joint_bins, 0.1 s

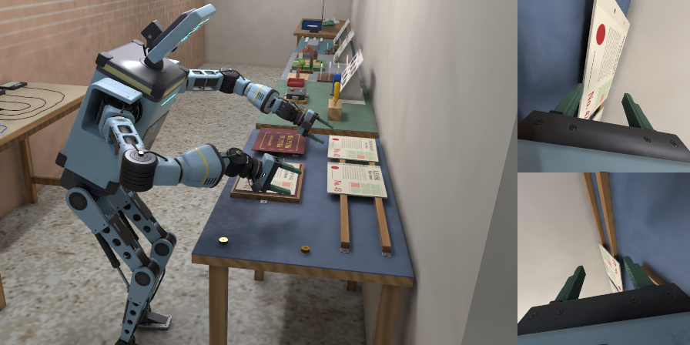R joints 95 61 -80 109 19 -32 -19, 651 -257 121, 88 31 -36, -37 -1 -93, 70. L joints 110 53 -102 76 25 -18 -15, 753 395 79, 90 -8 -42, 42 0 91, 70. Torso joints 405. Base. Camera 732 -1765 778, -12 92 -39, 99 14 4

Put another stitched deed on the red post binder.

128 128 128 128 128 128 128 162 119 125 137 122 117 131 131 162 128 128 128 128
